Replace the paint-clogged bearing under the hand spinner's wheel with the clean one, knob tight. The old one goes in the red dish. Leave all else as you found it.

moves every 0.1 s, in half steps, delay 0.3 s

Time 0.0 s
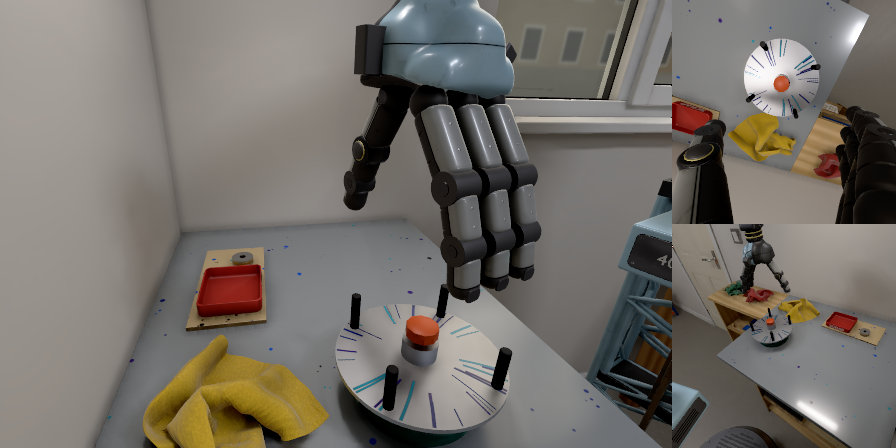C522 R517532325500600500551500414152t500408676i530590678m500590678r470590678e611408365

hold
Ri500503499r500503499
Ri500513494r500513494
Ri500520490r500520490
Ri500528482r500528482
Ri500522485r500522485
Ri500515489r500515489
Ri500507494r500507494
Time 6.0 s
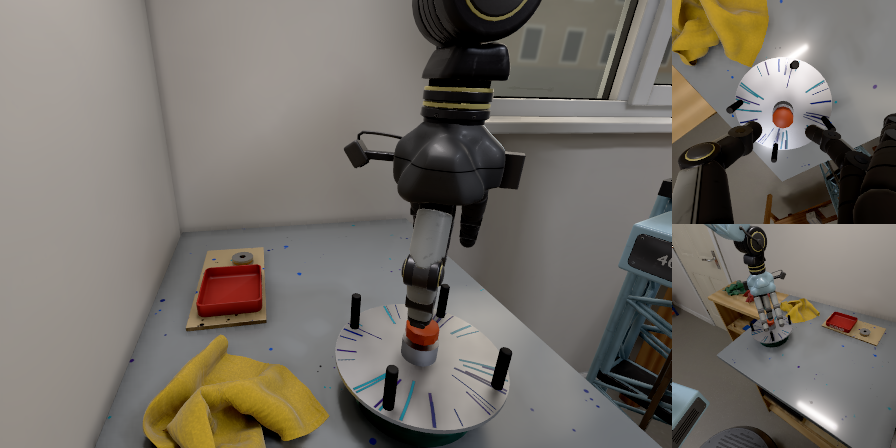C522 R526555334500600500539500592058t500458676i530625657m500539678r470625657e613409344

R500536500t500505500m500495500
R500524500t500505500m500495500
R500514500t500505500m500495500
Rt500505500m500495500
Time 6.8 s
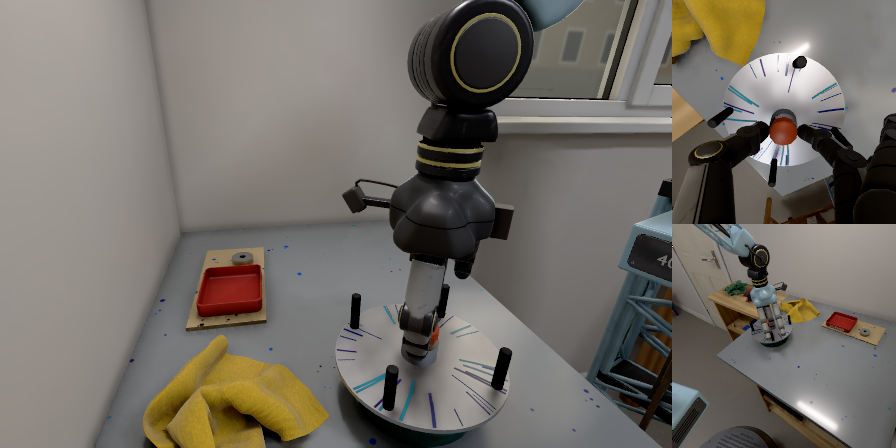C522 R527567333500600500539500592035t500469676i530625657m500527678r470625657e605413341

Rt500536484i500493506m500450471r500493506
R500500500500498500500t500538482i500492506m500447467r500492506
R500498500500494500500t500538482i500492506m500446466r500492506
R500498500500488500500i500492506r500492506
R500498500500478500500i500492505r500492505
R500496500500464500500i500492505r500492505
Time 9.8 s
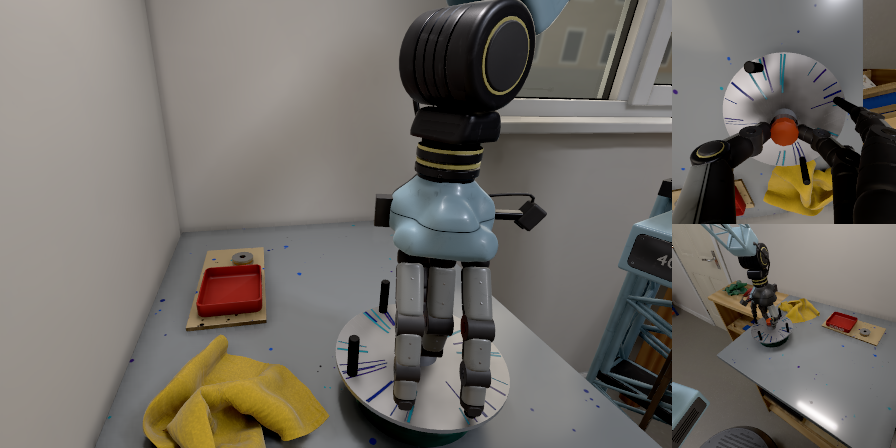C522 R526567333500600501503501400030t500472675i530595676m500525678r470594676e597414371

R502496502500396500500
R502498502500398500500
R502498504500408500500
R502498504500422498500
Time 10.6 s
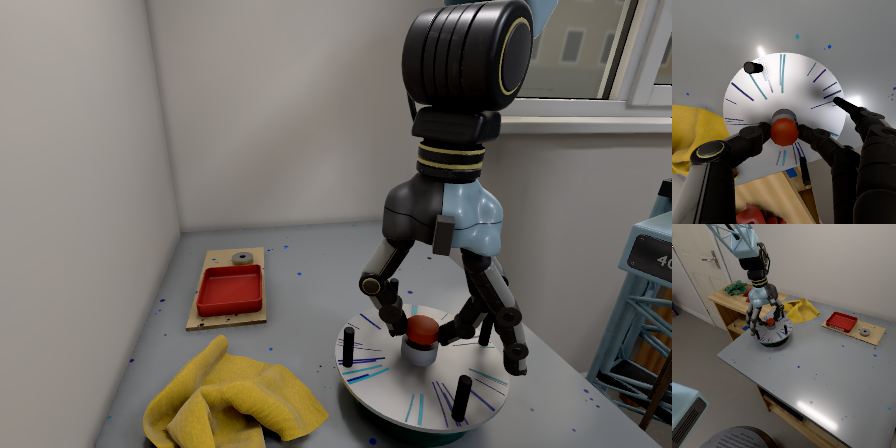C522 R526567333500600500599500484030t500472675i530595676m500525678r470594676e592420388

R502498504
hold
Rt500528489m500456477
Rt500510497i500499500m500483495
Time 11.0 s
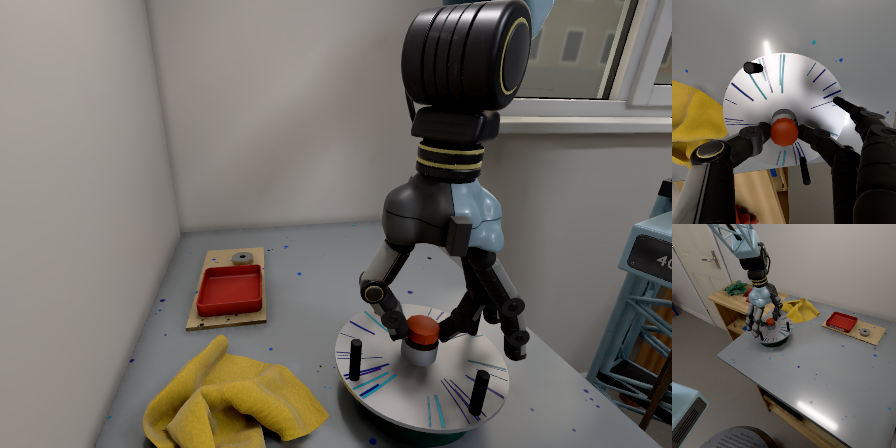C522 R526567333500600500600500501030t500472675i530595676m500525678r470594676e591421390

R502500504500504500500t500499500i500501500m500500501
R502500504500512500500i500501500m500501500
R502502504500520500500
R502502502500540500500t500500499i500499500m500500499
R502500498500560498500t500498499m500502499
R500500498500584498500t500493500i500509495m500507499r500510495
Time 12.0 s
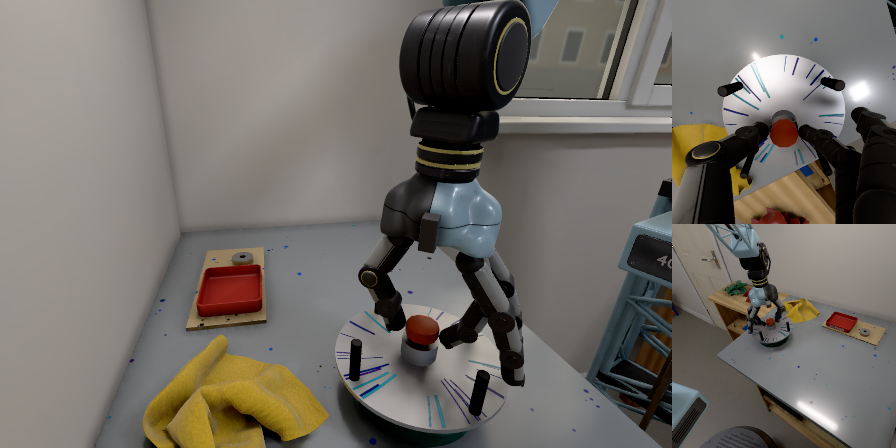C522 R526567333500600500582500443045t500465675i530603672m500533678r470603672e594417382

R500500500500602500500t500501500i500508493r500508493
R500498498500602500500i500506495
R500500500500600500500r500503497
R500498500500600500500r500503497
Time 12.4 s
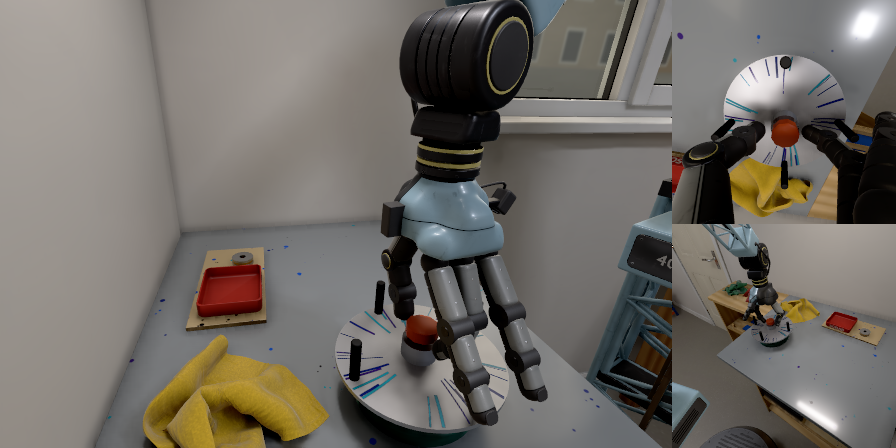C522 R527567333500600500523500403049t500463676i530621660m500535678r470619662e597415374

R500498500500602500500
R500498498500602500500r500506495
R502500498500600500500
R500500500500600500500r500505496
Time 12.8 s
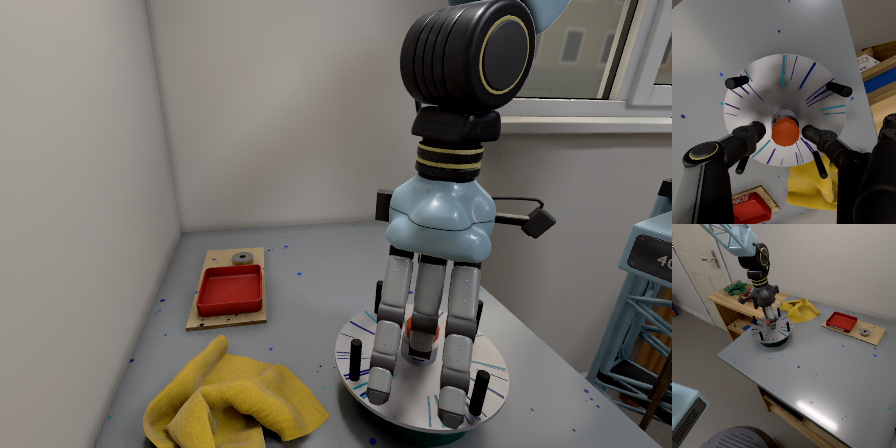C522 R526567333500600500453500412049t500463676i530625657m500535678r470618663e599413366

R500500500500602500500r500503497
R500500500500602500500e506496476
R500500500500600500500
R500498500500598500500
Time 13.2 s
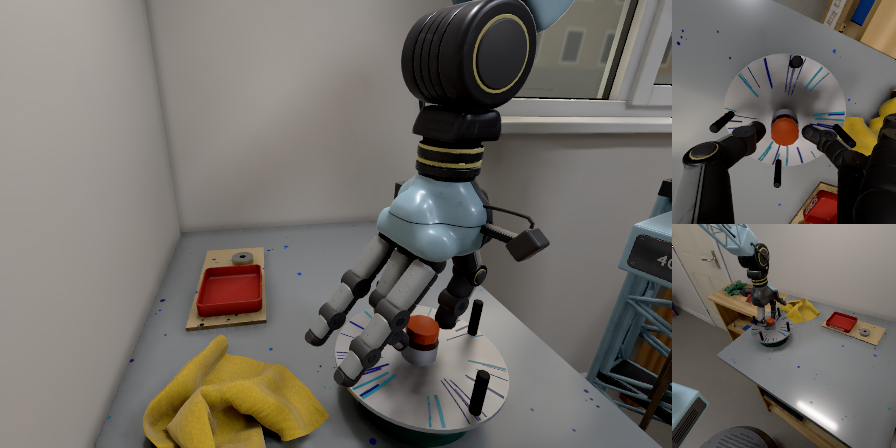C522 R526567333500600500407500464049t500463676i530625657m500535678r470623658e601413360

R500500500500598500500
R502500498500598500500
R502500500500598500500
R500498500500596500500
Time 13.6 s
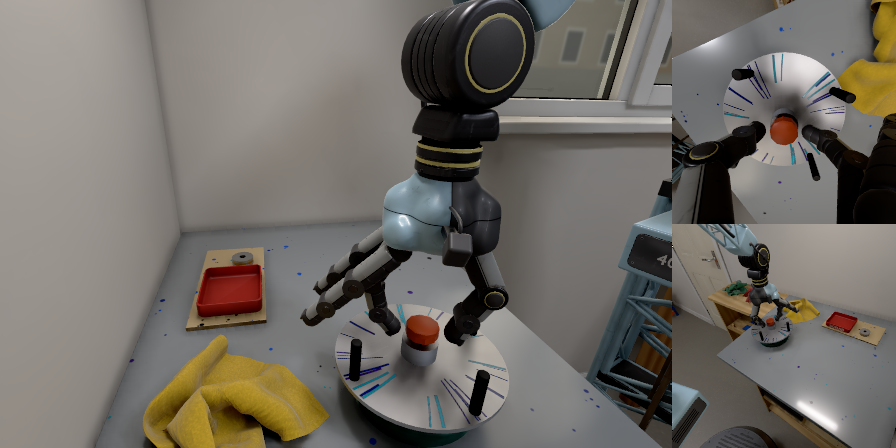C522 R526567333500600500403500525049t500463676i530625657m500535678r470624657e602412356

R500500500500596500500
R500500500500596500500
R500500500500598500500
R500498500500598500500
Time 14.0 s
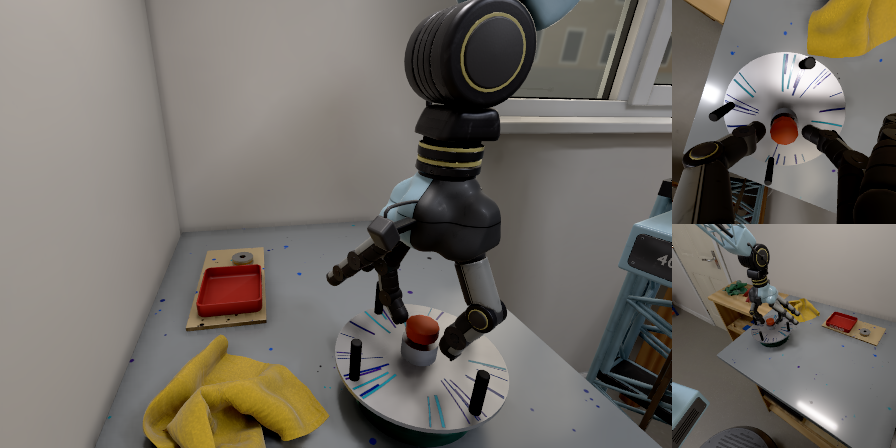C522 R527567333500600500442500581049t500463676i530625657m500535678r470625657e603412350

R500500500500598500500
R500500498500598500500
R500500498500598500500e504504474
R500500500500588500500
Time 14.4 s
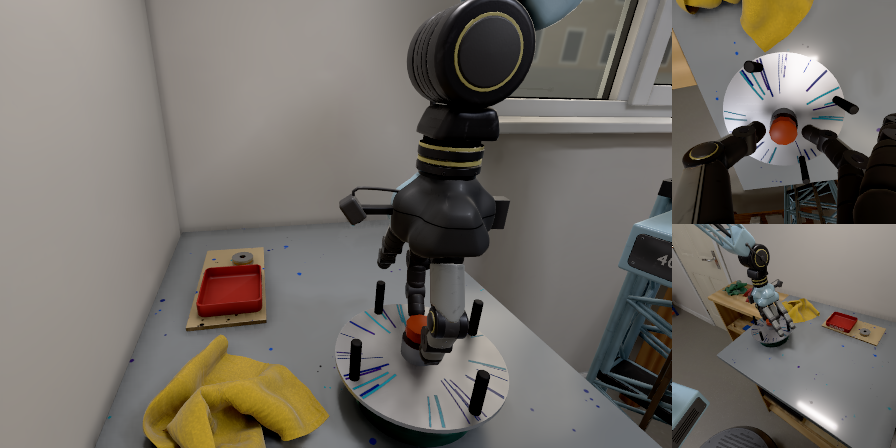C522 R527567333500600500508500600049t500463676i530625657m500535678r470625657e605412344

R500500502500574498500
R500500500500552498500
R498500500500532500500
R500500500500514500500
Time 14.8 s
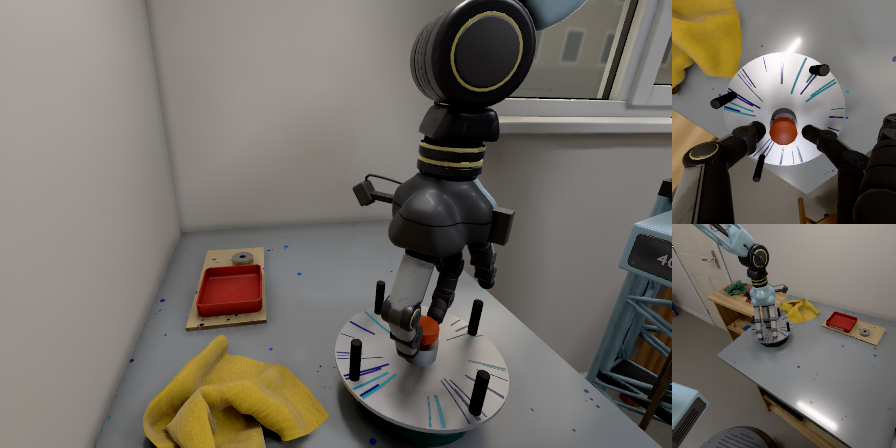C522 R527567333500600500571500570049t500463676i530625657m500535678r470625657e606413338

hold
R500500500500500500500
hold
R500500500t500502500m500499500
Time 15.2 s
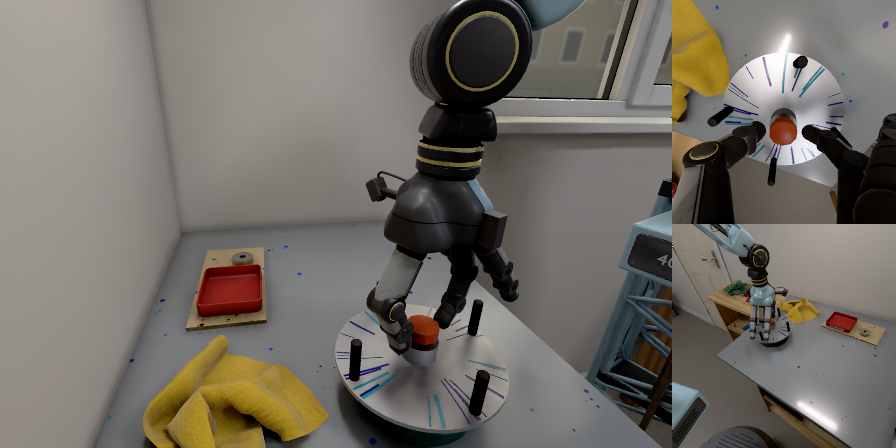C522 R527567333500600500581500559049t500463676i530625657m500535678r470625657e607413336

Rt500505500m500496500
R500500498500498500500
Rt500505500m500496500
Rt500505500m500496500
Rt500505500m500496500
Rt500505500m500496500
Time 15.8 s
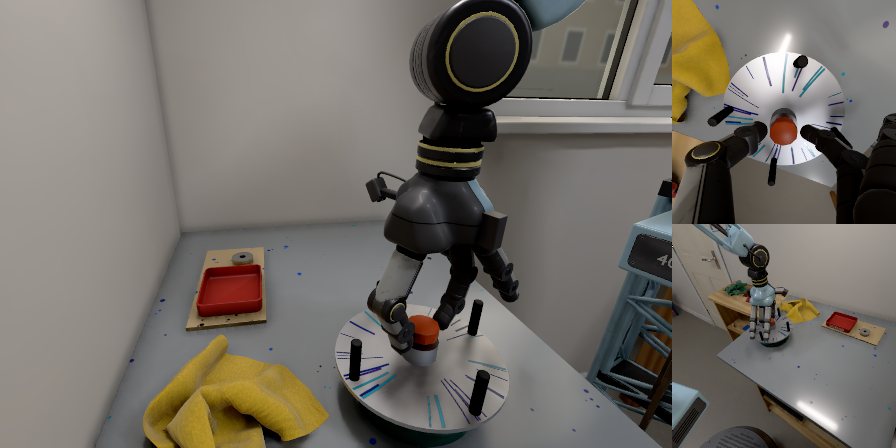C522 R527567333500600500580500559041t500467676i530625657m500531678r470625657e606413336

Rt500499500m500496500
R500500500500498500500t500504499m500495499r500499501
R500500500500494500500t500510497i500496503m500486496r500493506
R500500500500484500500t500516495i500492507m500478492
R500498500500462500500m500478492r500492506
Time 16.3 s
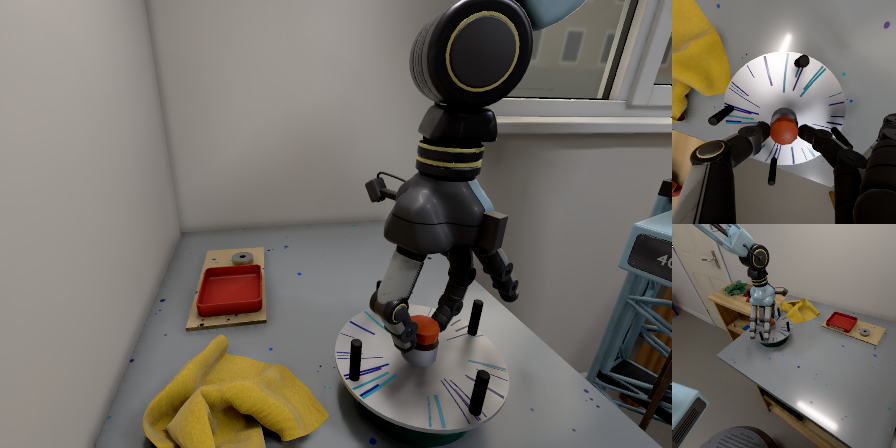C522 R527567333500600500580500560035t500469676i530625657m500528678r470625657e606413336

R500498500500440500500t500516495i500492506m500477492r500492506
R500498500500418502500i500492506r500492506
R500498500500406502500i500492506r500492505
R500498500500400500500i500492505r500492505
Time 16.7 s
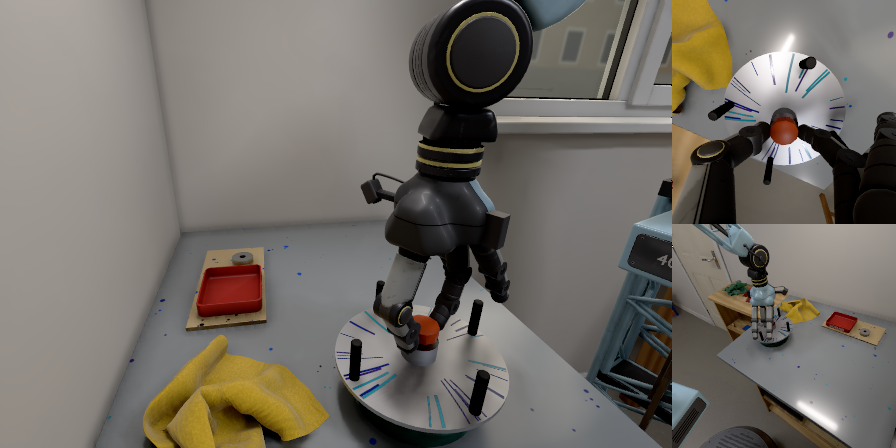C522 R527567333500600500572500569032t500471676i530619662m500527678r470618663e606413337

R500498500500400500500r500492505
R500498500500400500500i500497502r500492505
R500498500500400502500i500495503r500492505
R498498500500400500500e493498536
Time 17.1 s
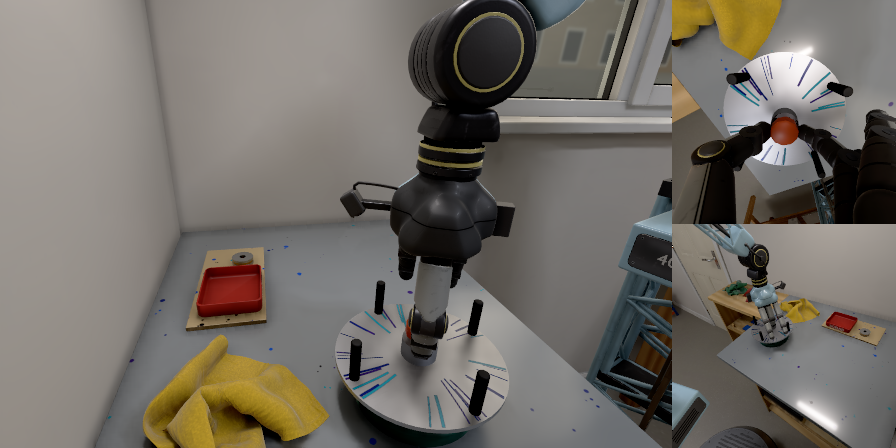C522 R527567333500600500517500598032t500472676i530610669m500527678r470608669e605413342

R500498500500400500500i500497501r500496502
R498498500500400500500i500498501
R500498498500400500500i500498501r500499500
R500498500500400500500i500496502r500499500
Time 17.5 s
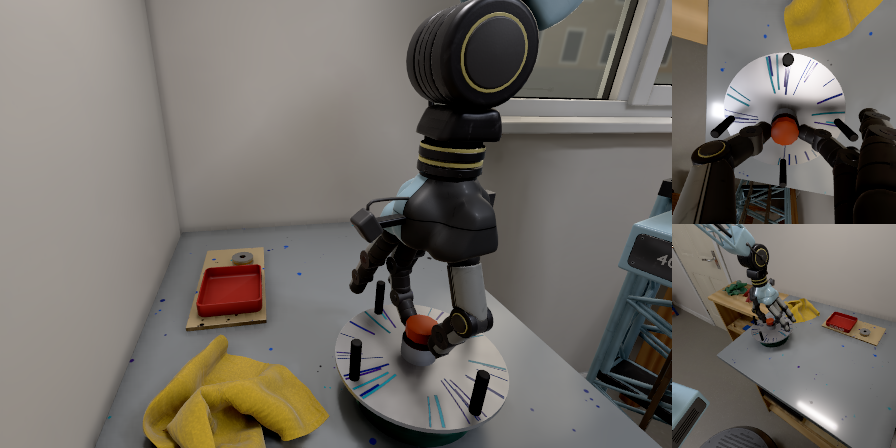C522 R527567333500600500449500586032t500472676i530603673m500527678r470599675e604412348

R500498500500400500500
R500498498500400500500r500497501
R500498498500400500500
R500498498500398500500i500498501
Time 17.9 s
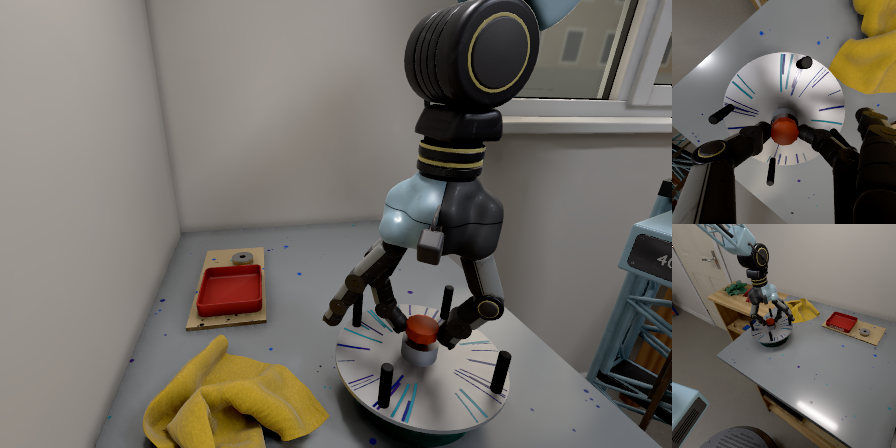C522 R527567333500600501403500523032t500472676i530600675m500527678r470597675e602412356

R500498498500398500500e489504537
R500498498500400498500
R500498498500400498500
R500498498500400500500
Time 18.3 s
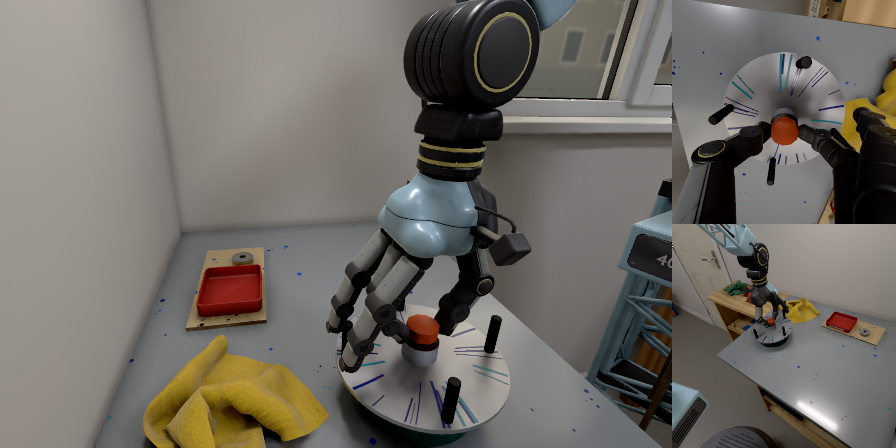C522 R526567333500600500407500462032t500472676i530598675m500527678r470596676e601412360

R502498498500400500500
R502498498500400500500
R502498498500400500500
R502498498500398500500
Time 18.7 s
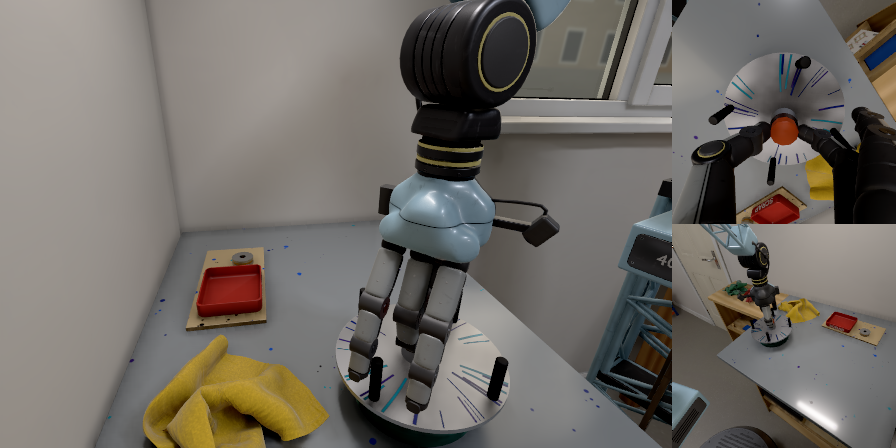C522 R526567333500600500462500407032t500472676i530597676m500527678r470595676e599413368

R502500500500398500500
R502500500500400500500e487512543
R502498500500408500500
R502498500502420500500
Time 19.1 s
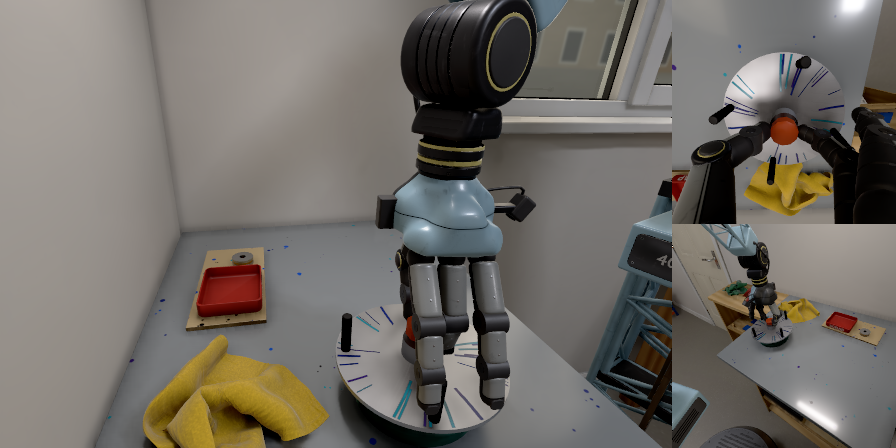C522 R526566333500600500524500403032t500472676i530597676m500526678r470595676e597414373

R502500500502440500500
R502498500500462500500
R502498500500482498500
R502500500500494500500
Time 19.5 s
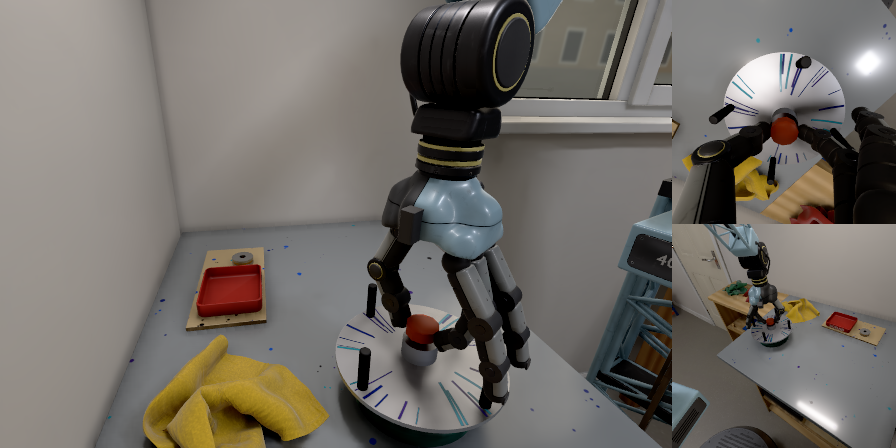C522 R526566333500600500578500437032t500472676i530597676m500527678r470595676e595417381

hold
R502498500500500500500
hold
hold
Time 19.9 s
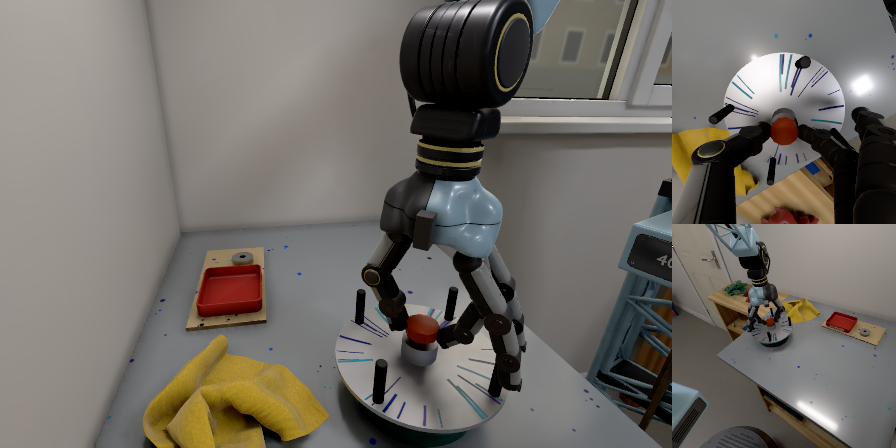C522 R526567333500600500588500453032t500472676i530597676m500526678r470595676e594417383

R502500500500502500500t500513496m500480493
R502500500500504500500t500506499m500492498
R502500500500510500500t500499500m500500501
R502500500500520500500m500501500
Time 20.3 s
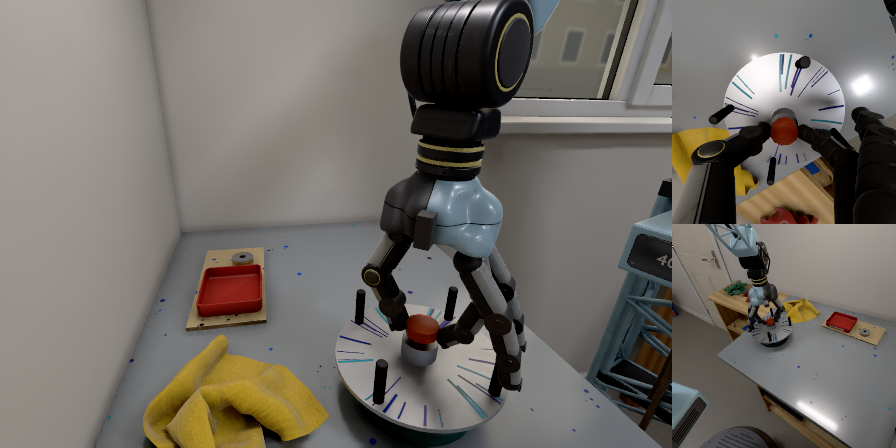C522 R526566333500600500588500453032t500472676i530597676m500526678r470595676e594418383

R502500500500540500500
R502500500500560500500t500500499m500501499
R500500500500580500500t500499500m500502500
R500500500500594500500t500494500i500507497m500506500r500507497
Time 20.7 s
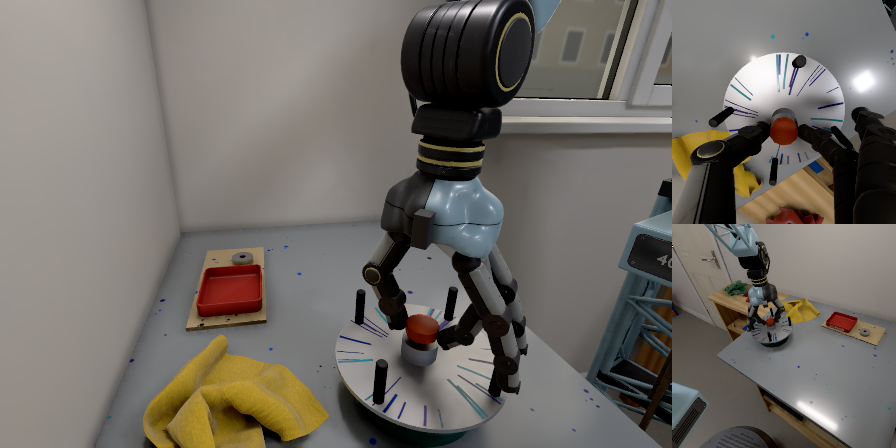C522 R526566333500600500585500447035t500470676i530597676m500528678r470595676e594417382

R500500500500602500500t500493499i500509495r500516491
R500498500500604500500i500519487r500517490
R500498500500604500500t500498500i500518487r500516490
R500500500500602500500i500515489r500514490
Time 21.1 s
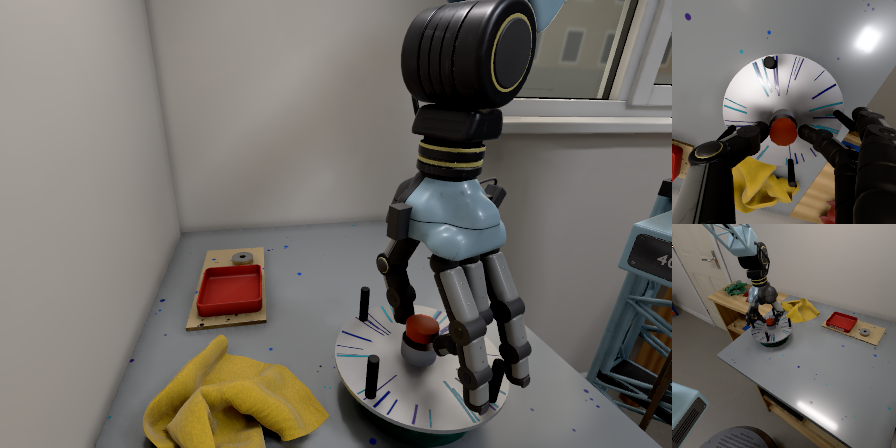C522 R527567333500600500538500408042t500466676i530601674m500531678r470598675e597415374

R500500500500600500500i500510492r500511491
R500500500500598500500i500506495r500508494e508496475
R500498500500598500500r500505496
R500500500500600500500
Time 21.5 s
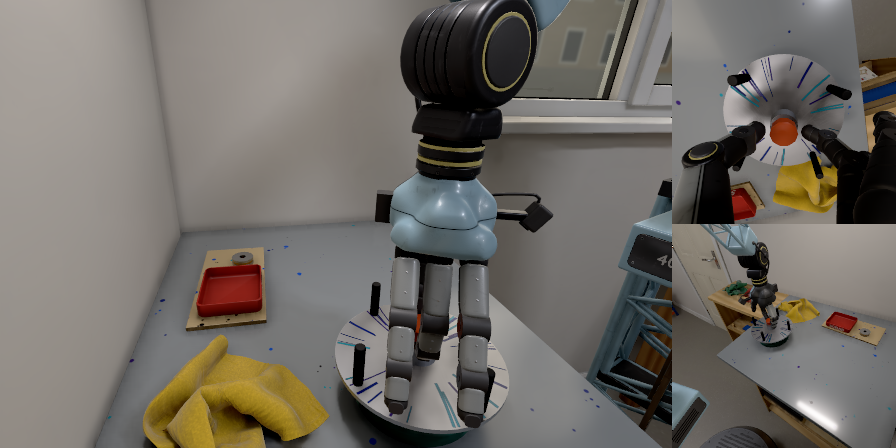C522 R526567333500600500466500406048t500463676i530620661m500534678r470618662e599413366

R500500498500600500500
R500500500500598500500
R500498500500598500500
R502498500500598500500
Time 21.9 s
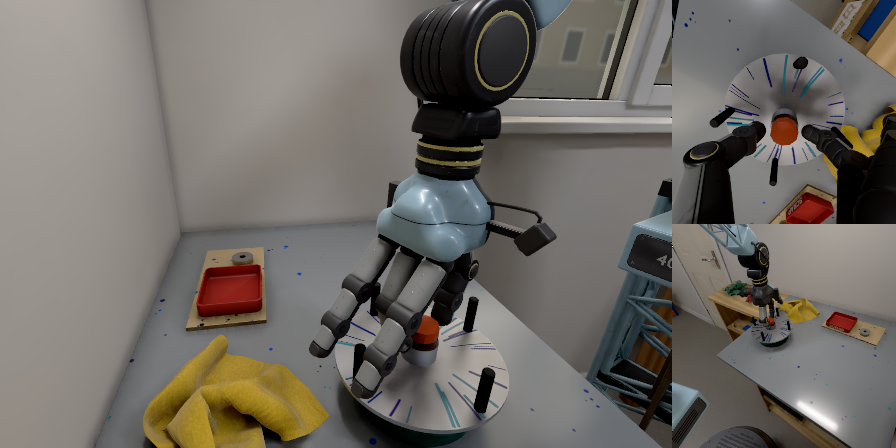C522 R526567333500600500413501450048t500463676i530624657m500534678r470625657e600413361

R502500498500600500500
R500500500500600500500
R500500500500598500500
R500500500500598500500
